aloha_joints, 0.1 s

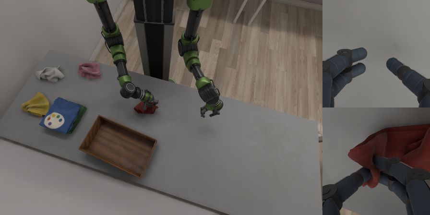R joints -22 -13 101 56 -72 100, 354 22 865, 0 30 -95, 2 -95 -30, 0, tips 0 -11 145, 12 4 146, -12 5 146. L joints 17 -10 115 -33 -83 -108, 421 379 933, 17 -3 -98, 3 100 -3, 26, tips 0 22 146, 12 -21 147, -12 -21 147. Torso joints 738. Base. Camera 723 106 1835, -34 -2 -94, -8 100 1
[0.305, -0.172, 2.003, -0.579, -1.451, -1.884, 0.21, 0.000, 0.022, 0.146, 0.012, -0.021, 0.147, -0.012, -0.021, 0.147, -0.377, -0.224, 1.764, 0.977, -1.249, 1.743, 0.00, 0.000, -0.011, 0.145, 0.012, 0.004, 0.146, -0.012, 0.005, 0.146, 0.738, 0.000, 0.000, 0.000]

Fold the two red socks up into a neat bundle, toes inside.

[0.305, -0.172, 2.003, -0.580, -1.451, -1.883, 0.21, 0.000, 0.023, 0.146, 0.012, -0.021, 0.147, -0.012, -0.021, 0.147, -0.293, -0.244, 1.760, 1.067, -1.291, 1.658, 0.00, 0.000, 0.015, 0.130, 0.012, -0.015, 0.136, -0.012, -0.015, 0.136, 0.738, 0.000, 0.000, 0.000]
